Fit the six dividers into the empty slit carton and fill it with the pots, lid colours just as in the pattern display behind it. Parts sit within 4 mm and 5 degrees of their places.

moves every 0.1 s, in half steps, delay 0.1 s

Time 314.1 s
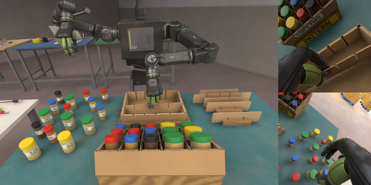C531 R416549439500600499495499400044t515517624i523576626m506577625r490540566l478539560e373518525 L508616404500600498500502600000t515459624i523447626m507446625r490457556l478459551e585564442

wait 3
Lt502489496i499506498m499506498
Lt501500500i500501500m500501500
Lt500502500i500498500m500498500
L502500502t500504500i500496500m500496500
Lt500507499i500491500m500492499r500501502l500501501
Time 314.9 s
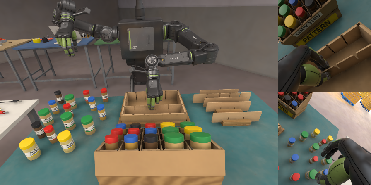C531 R416549439500600499495499400044t515517624i523576626m506577625r490540566l478539560e373518525 L508616404500600498500502600003t515461625i523444626m507443625r490457556l478459551e585564442

Lt500507500i500493500r500503503l501503503
Lt500505500i500496499m499497500r500502506l500502505
Lt500502500i500500499r500501504
L502480502l500500503
L506450502r500500502
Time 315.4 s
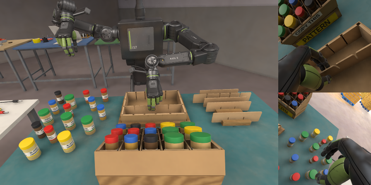C531 R416549439500600499495499400044t515517624i523576626m506577625r490540566l478539560e373518525 L508614404500600498500502600015t515468624i523438625m506438625r490460562l478461556e585564442

L524438504i501500500l501500502
L554448509r500500502
L588468517500502500500r500500502l501500502e585476539
L616486520r500500502l500500502e605478560
L628496522502502500500r500500502e615482580
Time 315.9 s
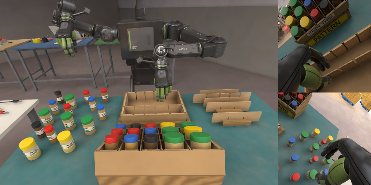C531 R416549439500600499495499400044t515517624i523576626m506577625r490540566l478539560e373518525 L526604407500600497500503600015t515468624i524438625m506438625r490460565l479461559e602557449

L630500524502502500500e610482594
L630498524502502500500
L630498524502502500500
L630498524
L630498524500502500500
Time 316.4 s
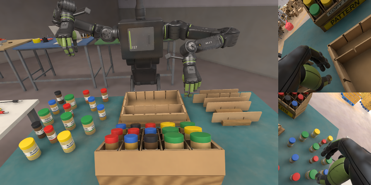C531 R416549439500600499495499400044t515517624i523576626m506577625r490540566l478539560e373518525 L561604413500600499502501600015t515468624i524438625m506438625r490460566l479461560e628552479

L632498522502504500500
L632500522
L628498522
L624500520500502500500
L606506516
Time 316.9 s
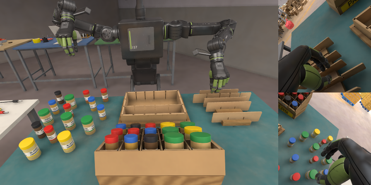C531 R416549440500600499495499400044t515517624i523576626m506577625r490540566l478539560e373518525 L599605419500600500505500600015t515468624i524438625m506438625r490460566l479461560e636546509

L578516513
L546518507
L520508502
hold
hold
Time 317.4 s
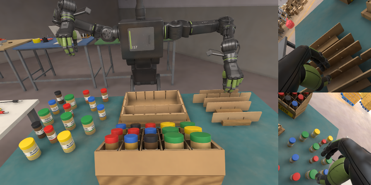C531 R416549440500600499495499400044t515517624i523576626m506577625r490540566l478539560e373518525 L608608421500600500505500600015t515468624i524438625m506438625r490460566l479461560e636544515

hold
hold
hold
L496500498
hold
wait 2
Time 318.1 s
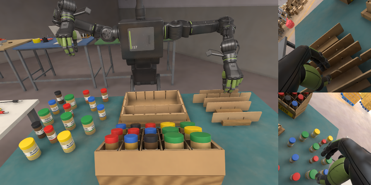C531 R416549440500600499495499400044t515517624i523576626m506577625r490540566l478539560e373518525 L607608420500600500505500600015t515468624i524438625m506438625r490460566l479461560e636544514

L498518502
L496538502
L496540502
L498530500
L500516500
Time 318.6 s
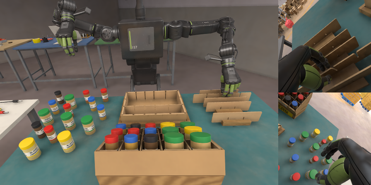C531 R416549440500600499495499400044t515517624i523576626m506577625r490540566l478539560e373518525 L607616421500600500505500600015t515468624i524438625m506438625r490460566l479461560e636545513

hold
hold
L500498500t500496500i500504500m500505500
hold
Lt500496500i500504500m500505500
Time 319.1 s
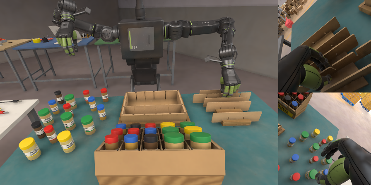C531 R416549440500600499495499400044t515517624i523576626m506577625r490540566l478539560e373518525 L607616421500600500505500600009t515465624i524441625m506442625r490460566l479461560e636545512

Lt500496500i500504500m500505500
Li500504500m500505500
Lt500496500i500504500m500505500
Lt499500500i500505500m500501500
Lt500498499i499500500m500501499
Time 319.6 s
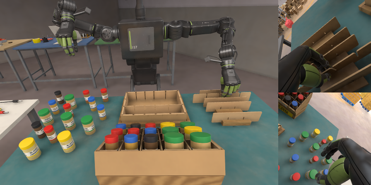C531 R416549440500600499495499400044t515517624i523576626m506577625r490540566l478539560e373518525 L607616421500600500505500600001t515463625i524446625m507447626r490460566l479461560e636545512

Lt501494498i499501499m499503498r500500499l500500499
Lt501489496i499502498m499505497r500500497l501500497
L500494500t501490497
L500466500i499504499m500505498r500500497l501499497
L496432500r500500497l501499497
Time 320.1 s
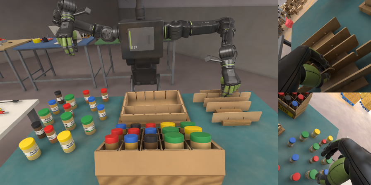C531 R416549439500600499495499400044t515517624i523576626m506577625r490540566l478539560e373518525 L607613421500600500505500600000t515461624i524446625m506447625r490460563l479461557e636544513

L486414500500510500500
L474412500500524500500i499504498r500500497l500500498e502502506
L456432501500542500500e500508492
L440460499500556500500r499499497l500500498
L432482499500562500500
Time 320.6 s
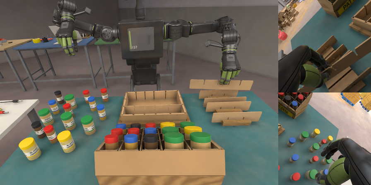C531 R416549440500600499495499400044t515517624i523576626m506577625r490540566l478539560e373518525 L598595421500600499533501594000t515461624i524446625m506447625r490460559l479460553e636545513

L430492499500564502500
L428496499500566502500r500499499l500499499
L428500499500566500500
L428500499500566500500
L430498501500566500500r500499499l500499499
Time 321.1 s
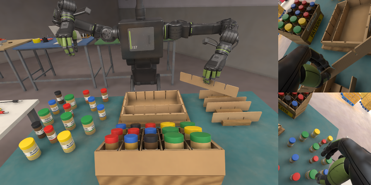C531 R416549440500600499495499400044t515517624i523576626m506577625r490540566l478539560e373518525 L579594421500600500581500559000t515461624i524446625m506447625r490458557l478459552e635547499

L430498501500566502500
L430498499500566502500e477504420
L428498499500566500500
L430498499498564500500
L430500501500564502500
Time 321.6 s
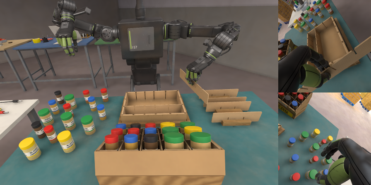C531 R416549439500600499495499400044t515517624i523576626m506577625r490540566l478539560e373518525 L558594421499600500600501495000t515461624i524446625m506447625r490458556l478458551e627549478

L430498501500564502500
L430498501500566500500
L430498501500566500500
L428498501500564500500e425502421
L430498501498564500500e419494425
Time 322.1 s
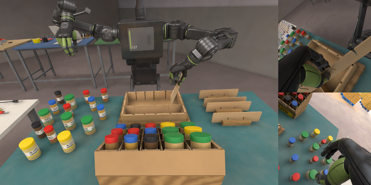C531 R416549439500600499495499400044t515517624i523576626m506577625r490540566l478539560e373518525 L540594421499600501582501443000t515461624i524446625m506447625r490458556l478458551e610552455

L430498501498566500500t500492498r500499500
L430498501500566500500
L430498501500564502500
L432502501500564502500
L432508501500564500500e391494460
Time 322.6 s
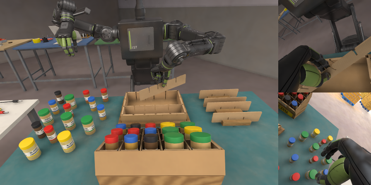C531 R416549439500600499495499400044t515517624i523576626m506577625r490540566l478539560e373518525 L519595420499600502528502404000t515461624i524446625m506447625r490457556l478458551e584552440

L436512503500560500500e399472470
L450520503498546500500e422472481
L466524503498532500500e442480489
L486516502500518500500
L498504502
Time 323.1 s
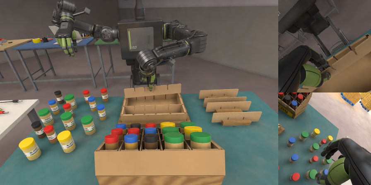C531 R415549439500600499495499400044t515517624i523576626m506577625r490540566l478539560e373518525 L509599421501600502496502400000t515461624i524446625m506447625r490457556l478458551e565548435

hold
hold
hold
hold
L504498502
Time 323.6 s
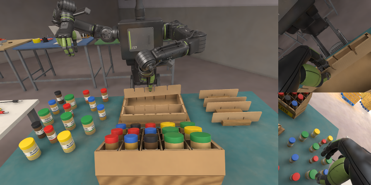C531 R415549439500600499495499400044t515517624i523576626m506577625r490540566l478539560e373518525 L509599421500600502496502400000t515461624i524446625m506447625r490457556l478458551e565548435

hold
hold
hold
hold
L500500502502506504500
L498500504504512506500t499492497i499503499
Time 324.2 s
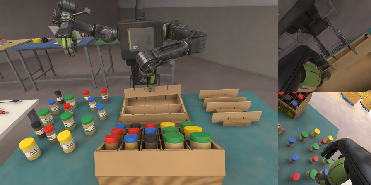C531 R416549439500600499495499400044t515517624i523576626m506577625r490540566l478539560e373518525 L509599421500600502496502400000t515461624i524446625m506447625r490457556l478458551e565548435

L498500504504510504500
L500500502502504502500
hold
hold
hold
hold
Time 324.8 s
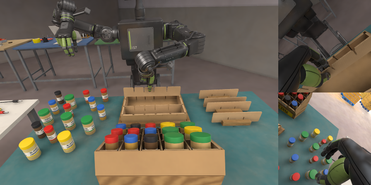C531 R416549439500600499495499400044t515517624i523576626m506577625r490540566l478539560e373518525 L508600421498600504490504401000t515460624i523446625m506447625r490457556l478458551e564549435

L502500502
L504502502502502500500e494490498
L504506502e492488498
L502508502500502502500e498492500
L502510500
L504510500500500502500
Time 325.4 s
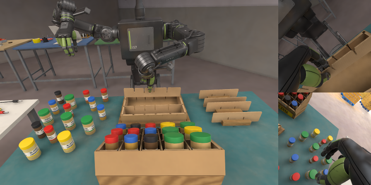C531 R415549439500600499495499400044t515517624i523576626m506577625r490540566l478539560e373518525 L509602421497600505489505401000t515460624i523446625m506447625r490457556l478458551e564547435

L506506502
L506504502
L504506502500500498500
L500508502500500496500
L498508502500500494500
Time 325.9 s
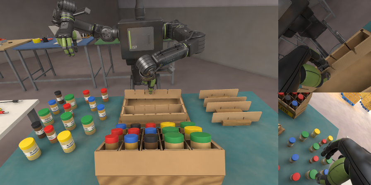C531 R416549439500600499495499400044t515517624i523576626m506577625r490540566l478539560e373518525 L509604421498600505489505401000t515460624i523446625m506447625r490457556l478458551e564548435

L498508502
L500506502498500498500
hold
hold
L502496502
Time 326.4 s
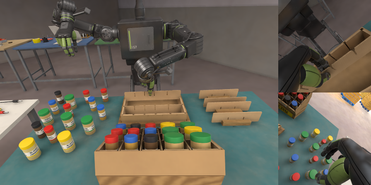C531 R416549439500600499495499400044t515517624i523576626m506577625r490540566l478539560e373518525 L509606421500600505489505401000t515460624i523446625m506447625r490457556l478458551e562549434

hold
hold
L500502502t501487495i499506498m499508496
L500510500t501481492i499509497m499511494
L500520500
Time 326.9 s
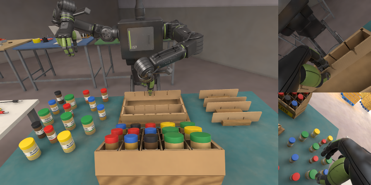C531 R416549439500600499495499400044t515517624i523576626m506577625r490540566l478539560e373518525 L508607421500600505489505401000t515460624i524446625m506447625r490457556l478458551e562550434

L502528502t501480491i498510496m499512493
L502534502i497509496
L502534502e492514500
L502528502e494508500
L502518502
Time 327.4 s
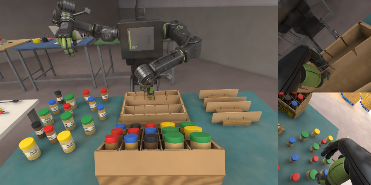C531 R416549439500600499495499400044t515517624i523576626m506577625r490540566l478539560e373518525 L508615421500600505489505401000t515460623i523446625m506448625r490457556l478458551e561554435

L502508502
L502502502500500500500
hold
L502498502
Lt501485494i499507497m499509495
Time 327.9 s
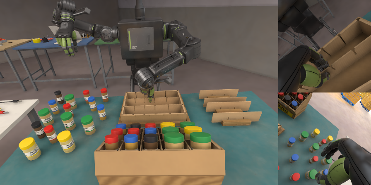C531 R416549439500600499495499400044t515517624i523576626m506577625r490540566l478539560e373518525 L508617421501600505489505401000t514461624i524446625m506447625r490457556l478458551e561554435

Lt500495498i500502499m500503498
Lt500501500i500499500m500499500
Lt500503500i500497500m501497500
Lt500505500i500495500m500495500
Lt500506500i500493500m500492500r500502503l500501504
Li500495500m500494500r500501503l500501503
Lr500502507l501502506
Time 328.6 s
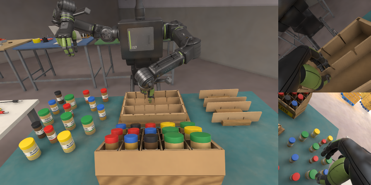C531 R416549439500600499495499400044t515517624i523576626m506577625r490540566l478539560e373518525 L508617421501600505489505401013t514467624i523439625m506439625r490458559l478459554e561554435

L502492502r500500504l500501503
L502468502r500500504l500500503
L504446500500498500500t500500501r500500502l500500502
L516448496500488500500
L530462490500472500500r500500502
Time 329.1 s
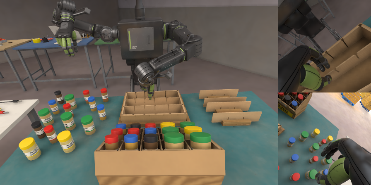C531 R415549439500600499495499400044t515517624i523576626m506577625r490540566l478539560e373518525 L510608420500600505495505400014t515468625i523438625m506439625r490459564l478461558e563551435

L548476483500456500500r500501502l501500501e564486509
L562484477500444500500e582488517
L570490475500436500500e590494522
L570494475500434500500e586500527
L568494473498434500500e585498533
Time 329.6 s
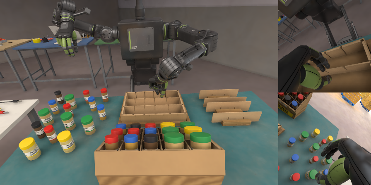C531 R416549439500600499495499400044t515517624i523576626m506577625r490540566l478539560e373518525 L527604413498600504549504413014t515468625i523438625m506439625r490460566l479461559e585548439

L568496473498434500500e583500539
L570500475500434498500e577500541
L570496475500434500500e573496545
L570498473500434500500e567498547
L570498473500434500500e563494549
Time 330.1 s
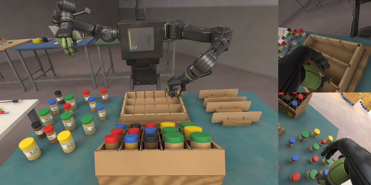C531 R416549439500600499495499400044t515517624i523576626m506577625r490540566l478539560e373518525 L543604406497600502588504452014t515468625i523438625m506439625r490460566l479461559e605548451

L568500473500434498500e557494551
L568498473498434498500
L568498473498434498500
L568498475500434498500
L568498475500436498500
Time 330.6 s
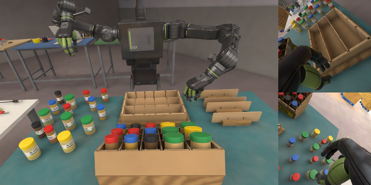C531 R416549439500600499495499400044t515517624i523576626m506577625r490540566l478539560e373518525 L564605397498600500598502519014t515468625i523438625m506439625r490460566l479461559e619547464

L566498473500436500500
L566498473500434500500e525488540
L568498473500434498500e521484536
L568498473500434498500e519488532
L566500473502434498500e514492528
